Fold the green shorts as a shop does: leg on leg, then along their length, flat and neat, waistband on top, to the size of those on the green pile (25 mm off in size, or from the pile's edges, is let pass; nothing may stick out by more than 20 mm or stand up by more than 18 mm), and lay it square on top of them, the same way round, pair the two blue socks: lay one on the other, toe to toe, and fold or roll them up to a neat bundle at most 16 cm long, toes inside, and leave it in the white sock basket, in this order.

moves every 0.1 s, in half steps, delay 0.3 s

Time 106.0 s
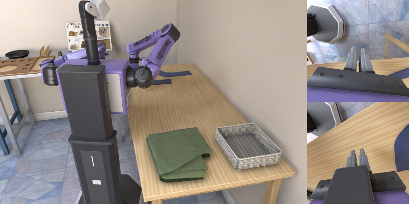C529 R473674650500600500510500599012e528583594 L415674654499600499510501599012e337638628

B547500500
B538500500
B529500500
B518500500
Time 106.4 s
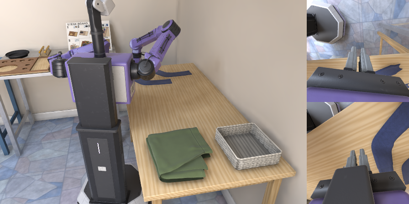C529 R476674674500600500510500599012e531583619 L418674678499600499510501599012e340638653

hold
hold
B500500500
B502500500
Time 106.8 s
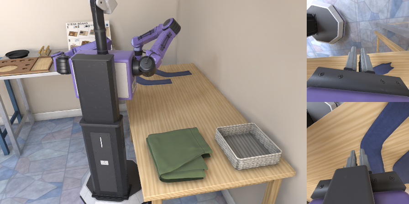C529 R477674685500600499510500599012e532583632 L419674689499600499510501599012e341638666

B504500500
B505500500
B506500500
B506500500
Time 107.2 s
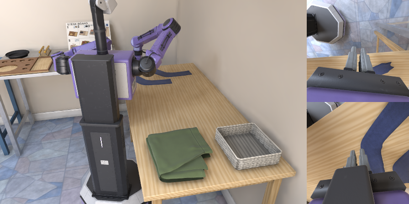C529 R477673684500600500510500599012e532583633 L419673688499600500510500599012e341638666

B507500500
B508500500
B509500500
B509500500
